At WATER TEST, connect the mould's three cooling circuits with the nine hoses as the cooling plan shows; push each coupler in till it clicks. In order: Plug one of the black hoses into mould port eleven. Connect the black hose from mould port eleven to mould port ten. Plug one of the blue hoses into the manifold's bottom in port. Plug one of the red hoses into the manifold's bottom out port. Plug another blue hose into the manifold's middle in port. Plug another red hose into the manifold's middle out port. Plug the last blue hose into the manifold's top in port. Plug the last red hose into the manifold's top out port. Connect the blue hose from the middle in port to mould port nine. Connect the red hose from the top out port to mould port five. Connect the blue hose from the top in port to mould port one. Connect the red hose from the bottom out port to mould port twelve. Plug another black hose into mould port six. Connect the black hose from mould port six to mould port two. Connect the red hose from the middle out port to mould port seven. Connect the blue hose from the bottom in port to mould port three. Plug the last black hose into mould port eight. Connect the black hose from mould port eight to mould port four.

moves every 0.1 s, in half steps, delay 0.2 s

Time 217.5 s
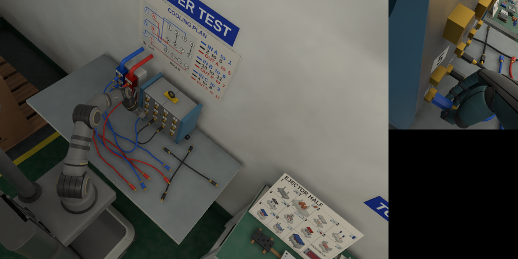C558 R496836466504593537575522437010t511528604i518552605m503549606e446747401

R503496506
R499498496
R499498493
hold
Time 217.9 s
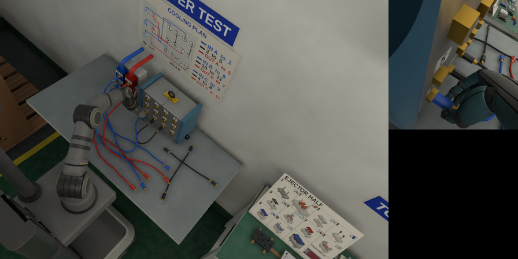C558 R495836466504593537575522437010t512528604i518553606m504549606e446747401

hold
Rt502520493i498486495
Rt502522492i498484494m500491496
Rt502521492
Rt502516494i499488496m500495497
Rt501504498i500497498m500502499
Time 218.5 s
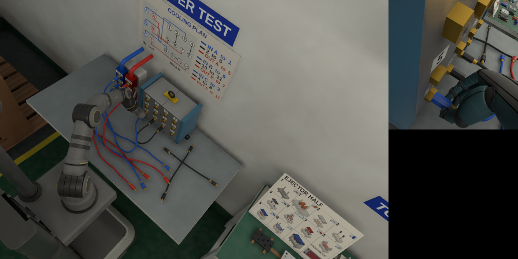C558 R495836466504592538575522438010t513528604i518552606m504548606e445746401

Rt500495500i500504500m500508500
Rt500494500i500505500m500509500
Rt500493500i500505500m500508500
Rt500496500i500503500m500503500
Ri500501500
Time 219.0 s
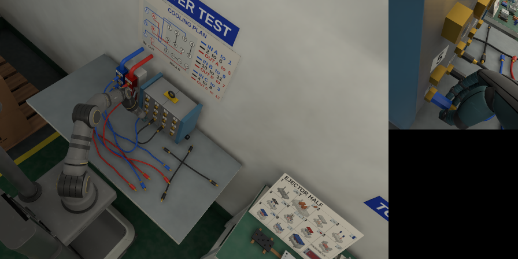C558 R495836465504592538575522438020t513523604i518556606m504556605e445746401

R500496497
R493480487i500499500
R482460473500504500500t500501500
R464448445499516499500
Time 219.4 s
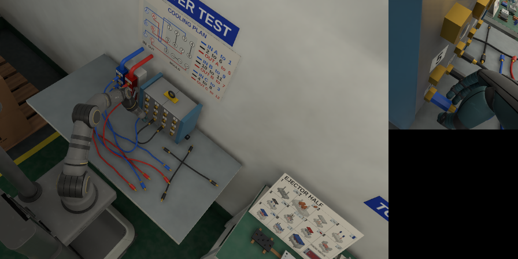C558 R495835465504592538575522438025t513520604i518558606m504558605e445745400

R451448420494532497500
R452460391490550496500
R459474373487562495500
R475490364487570495500
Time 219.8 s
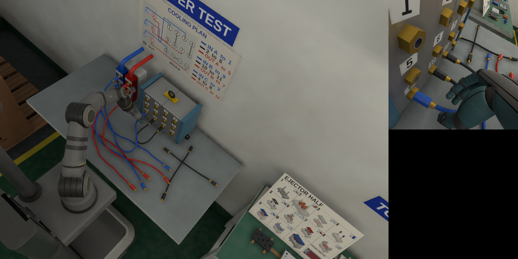C558 R488827455509593536567521429023t513521604i518557605m504558605e439734393

R488498363486572497500
R497502367484574498500
R501502371483574500500
R504502374483574502500e496500498
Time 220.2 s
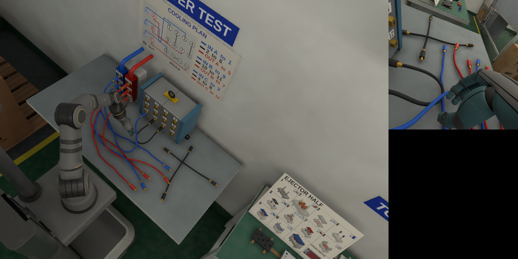C558 R484825431524594523533514407023t513521604i518557605m504558605e436729388

R504504374483574502500e484506507
R504504371484576504500e480512511
R506504367486576505500e484516515
R507508366487572507500e488522520
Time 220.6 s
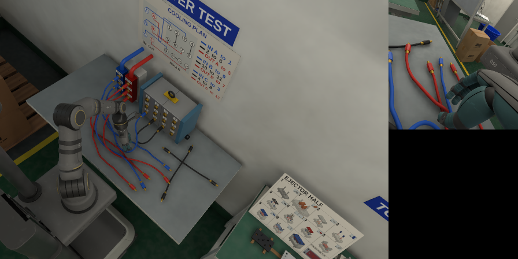C558 R485826408529596502489505401023t513521604i518557605m504558605e434729388

R506512367488566508500e494532528
R505522384490554507500e502538534
R505532410494542506500e515538533
R506540442496528504500
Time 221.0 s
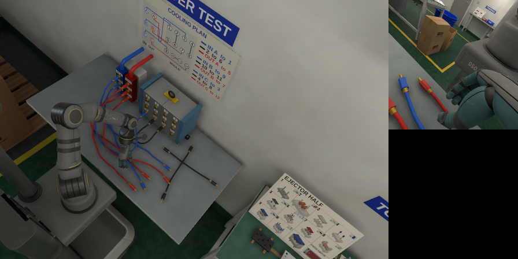C558 R485827384521596483448497414023t513521604i518557605m504558605e433734392

R505542468497516503500
R503530486499508501500
hold
hold
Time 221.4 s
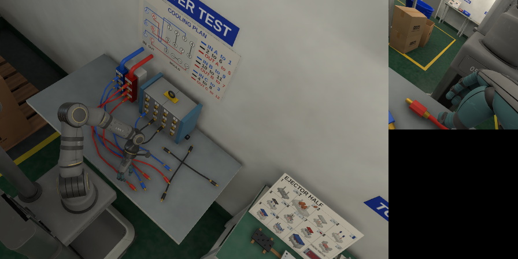C558 R486834374516596478435493424023t513521604i518557605m504558605e437739397

R500500500
hold
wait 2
R516512488
R529526478
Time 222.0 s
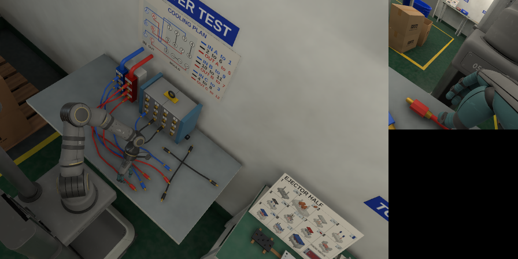C558 R486835373516596478434493425023t513521604i518557605m504558605e437740397

R530538477
R520540483
R509538492
R504532496
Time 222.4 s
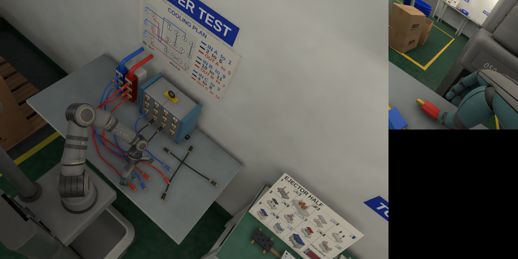C558 R490841370516596477434493425023t513521604i518557605m504558605e442744400

R503526497
R503520500
hold
R500506500
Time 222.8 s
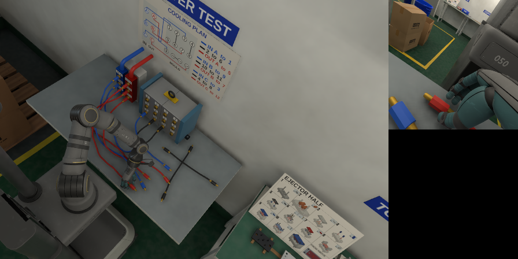C558 R490846369516596477434493425023t513521604i518557605m504558605e444748402

hold
hold
hold
Rt500502500i500497500m500497500
Rt500504500i500494500m500495500
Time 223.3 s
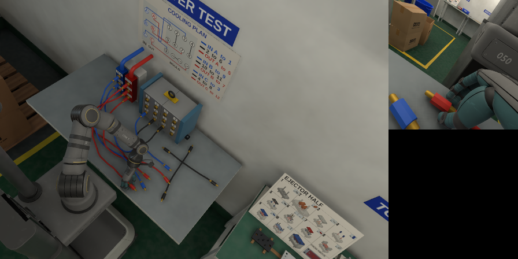C558 R490847369516596478434493425023t513521604i518557605m504557605e444748402

hold
R503500500t500504500i500494500m500495500
Rt500499500i500497500m500495500
Ri500499500m500494500
Rm500494500
